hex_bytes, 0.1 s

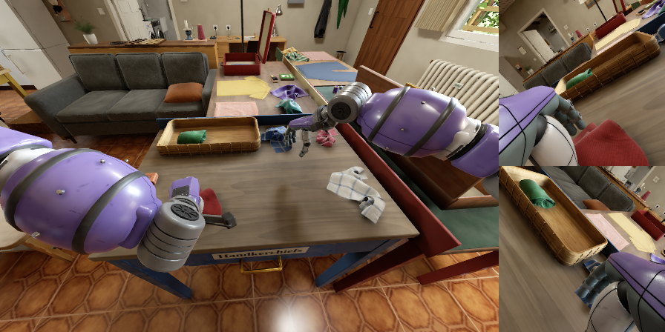R 155 357 444, 0 100 0, -50 0 87, 52, tips 15 13 124, 21 80 125, 4 81 125, -13 81 121. L -142 389 249, -9 96 27, 31 28 -91, 60, tips 15 -9 124, 21 -84 126, 4 -84 125, -12 -85 122. Base. Head -5 45. Camera 1266, 0 71 71, 100 0 0

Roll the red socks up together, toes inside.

8008008008008008007348008008008008008008008008008008008007FD81E8498487FE800616800800800800800800800800800800800800800800800800800
